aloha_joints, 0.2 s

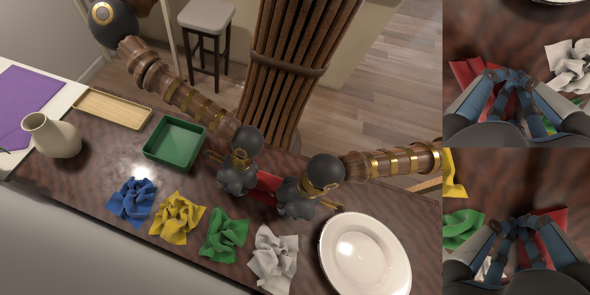R joints 28 68 -114 100 55 -72 -46, 593 -27 21, 12 -1 -99, -63 77 -9, 7, tips 0 -11 182, 16 0 179, 0 16 179, -9 0 182. L joints 51 59 -110 105 48 -78 -72, 601 164 21, 13 -1 -99, 71 70 9, 5, tips 0 10 184, 15 0 179, 0 -15 180, -9 -1 183. Torso joints 453. Base. Camera 817 0 745, -44 -15 -88, -36 93 2
[0.890, 1.033, -1.924, 1.841, 0.837, -1.359, -1.254, 0.03, 0.000, 0.010, 0.184, 0.015, 0.000, 0.179, 0.000, -0.015, 0.180, -0.009, -0.001, 0.183, 0.497, 1.179, -1.985, 1.749, 0.956, -1.261, -0.805, 0.04, 0.000, -0.011, 0.182, 0.016, 0.000, 0.179, 0.000, 0.016, 0.179, -0.009, 0.000, 0.182, 0.453, 0.000, 0.000, 0.000]

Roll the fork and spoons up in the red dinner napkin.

[0.885, 1.029, -1.927, 1.831, 0.838, -1.356, -1.256, 0.00, 0.000, -0.006, 0.172, -0.004, 0.000, 0.170, 0.000, 0.003, 0.170, 0.014, 0.000, 0.171, 0.494, 1.176, -1.988, 1.740, 0.957, -1.258, -0.810, 0.00, 0.000, 0.000, 0.177, 0.009, 0.000, 0.176, 0.000, 0.008, 0.176, 0.003, 0.000, 0.177, 0.452, 0.000, 0.000, 0.000]
